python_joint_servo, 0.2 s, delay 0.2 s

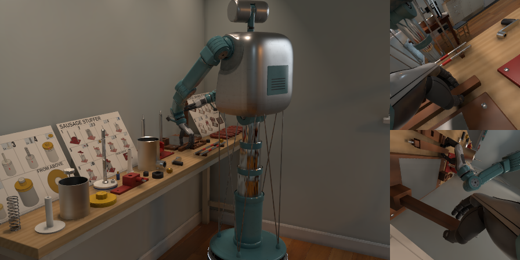R joints 40 23 -62 69 -57 23 20, 552 -10 1003, 84 39 -38, -41 91 2, 43, tips 15 17 124, 21 76 126, 3 76 125. L joints 44 11 -74 41 72 -87 -128, 346 188 819, 2 23 -97, 93 34 10, 17, tips 15 -31 123, 21 -62 125, 4 -63 125. Torso joints 490. Base. Camera -1371 1664 1376, 73 -66 -20, -67 -74 0
right.servo_j([0.703, 0.397, -1.086, 1.207, -0.989, 0.407, 0.356])
right.gripper.move(0.043)
right.move_thumb(0.015, 0.017, 0.124)
right.move_index(0.021, 0.076, 0.126)
right.move_middle(0.003, 0.076, 0.125)
left.servo_j([0.771, 0.198, -1.290, 0.713, 1.262, -1.521, -2.232])
left.gripper.move(0.017)
left.move_thumb(0.015, -0.031, 0.123)
left.move_index(0.021, -0.062, 0.125)
left.move_middle(0.004, -0.063, 0.125)
torso.move(0.490)
base.move(0.000, 0.000, 0.000)

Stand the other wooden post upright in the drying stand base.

right.servo_j([0.697, 0.484, -1.134, 1.345, -1.010, 0.344, 0.429])
right.gripper.move(0.044)
right.move_thumb(0.015, 0.017, 0.125)
right.move_index(0.021, 0.075, 0.126)
right.move_middle(0.004, 0.076, 0.125)
left.servo_j([0.788, 0.274, -1.311, 0.883, 1.297, -1.562, -2.139])
left.gripper.move(0.002)
left.move_thumb(0.017, -0.052, 0.116)
left.move_index(0.021, -0.047, 0.120)
left.move_middle(0.004, -0.054, 0.122)
